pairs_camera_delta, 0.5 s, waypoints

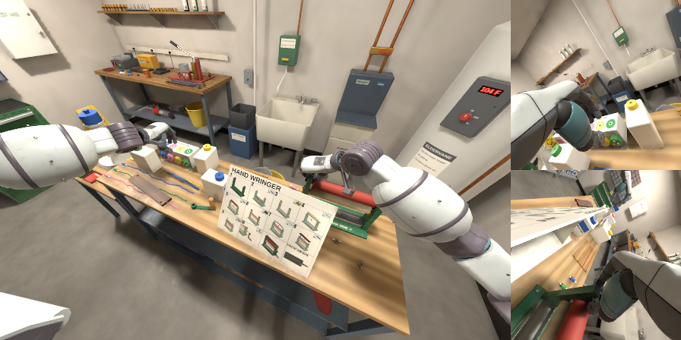R 234 25 718, 21 34 92, -90 -30 32, 14, tips 20 34 153, 23 82 155, 9 56 79. L -393 -116 790, 0 41 91, -2 91 -41, 28, tips 22 -34 153, 33 -82 155, 9 -82 155. Base. Camera 727, 0 -72 -69

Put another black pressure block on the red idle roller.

R: position x=+0 y=+0 z=+0 rotation rx=+0.0 ry=-0.2 rz=+0.2 grip=+3 thumb thumb_x=+0 thumb_y=-3 thumb_z=+0 index index_x=+0 index_y=+3 index_z=+0 middle middle_x=+0 middle_y=-1 middle_z=+1 | L: position x=+0 y=-1 z=+0 grip=+1 thumb thumb_x=+0 thumb_y=+1 thumb_z=+0 index index_x=+0 index_y=+0 index_z=+0 middle middle_x=+0 middle_y=+0 middle_z=+0 | base forward=+0 left=+0 turn_left=+0.0
